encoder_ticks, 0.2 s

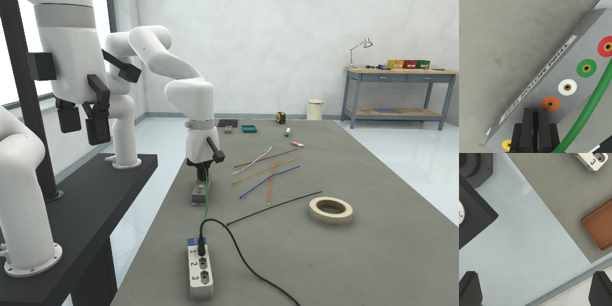R joints 18 -37 -31 116 -18 97 -61, 331 -491 314, 0 0 -100, 78 -62 0, 89. L joints 55 22 -12 103 6 55 -11, 460 -59 57, 0 0 -100, -78 -62 0, 5. Camera 582 -951 446, -4 94 -34, 100 4 1
2250,1624,1700,3369,1842,3150,1351,89,2672,2304,1911,3224,2112,2672,1920,5

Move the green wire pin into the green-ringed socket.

2250,1624,1700,3369,1842,3150,1351,89,2672,2305,1911,3220,2112,2674,1920,0
